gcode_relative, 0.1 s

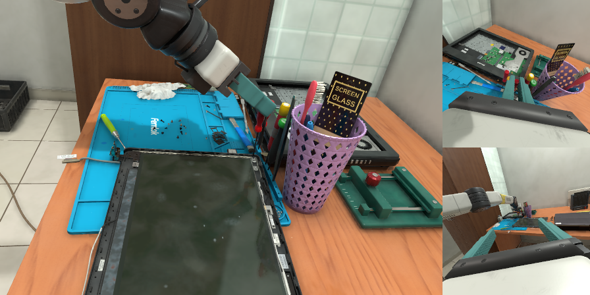R 562 -25 256, 30 95 -7, 95 -30 1, 110. L 804 685 116, 39 68 -62, 87 -49 1, 11. Camera 1042 242 343, -48 69 -54, 77 62 12

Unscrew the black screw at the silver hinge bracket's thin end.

T1 G91 G1 X0.0 Y0.1 Z0.0
T2 G91 G1 X-0.1 Y-0.1 Z2.0 A0.0 B0.1 C2.1 S0.0
